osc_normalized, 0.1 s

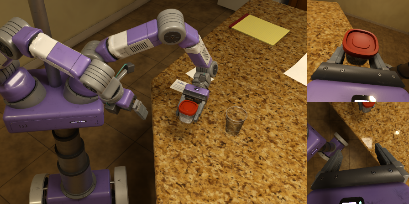R 336 288 343, -29 37 -88, 58 80 15, 94. L 202 513 154, 78 -50 -38, -54 -84 0, 64. Camera 1093 257 1111, -71 10 -70, 12 99 2

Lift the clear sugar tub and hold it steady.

[-0.048, 0.162, -0.036, 0.033, 0.076, -0.089, -1.00, 0.094, -0.097, 0.076, 0.003, -0.001, -0.115, -0.15]
